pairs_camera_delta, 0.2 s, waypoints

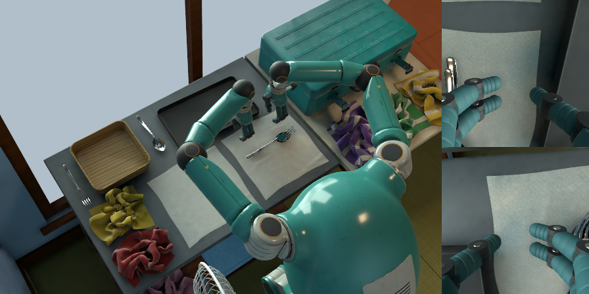R 193 -123 2010, -1 54 84, 55 71 -44, 30, tips 0 -24 145, 12 23 147, -12 23 146. L 70 -57 1964, -1 53 84, -56 -71 44, 29, tips 0 24 146, 12 -22 146, -12 -22 146. Base. Camera 2466, 2 -52 -85

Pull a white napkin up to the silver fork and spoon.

R: position x=+0 y=+9 z=+13 rotation rx=-0.5 ry=+0.0 rz=+0.0 grip=+1 thumb thumb_x=+0 thumb_y=+0 thumb_z=+0 index index_x=+0 index_y=+0 index_z=+0 middle middle_x=+0 middle_y=+0 middle_z=+0 | L: position x=+0 y=+9 z=+13 rotation rx=-0.7 ry=+0.3 rz=-0.2 thumb thumb_x=+0 thumb_y=+0 thumb_z=+0 index index_x=+0 index_y=+0 index_z=+0 middle middle_x=+0 middle_y=+0 middle_z=+0 | base forward=+0 left=+0 turn_left=+0.0
